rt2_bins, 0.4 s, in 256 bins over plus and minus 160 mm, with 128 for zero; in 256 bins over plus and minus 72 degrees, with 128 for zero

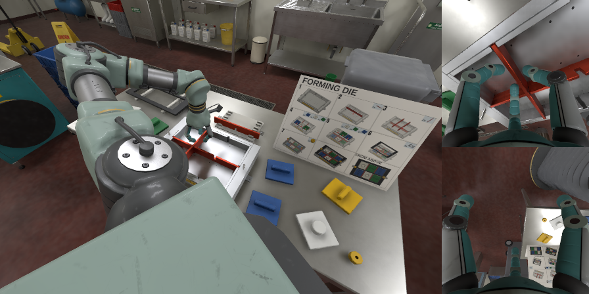R 351 -336 337, 0 0 -100, 0 100 0, 142, tips 0 -82 147, 71 41 147, -71 41 147. L 263 544 52, -1 3 -100, 47 -88 -3, 38, tips 0 23 147, 24 -16 147, -24 -16 147. Base. Head 58 50. Camera 65 67 592, 34 55 -76, 85 -53 0

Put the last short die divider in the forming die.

0 128 128 128 128 128 128 0 128 128 128 128 128 128 128 128 128 128 127 146 128 128 128 165 128 130 128 124 131 128 130 130 128 128 128 128 128 128
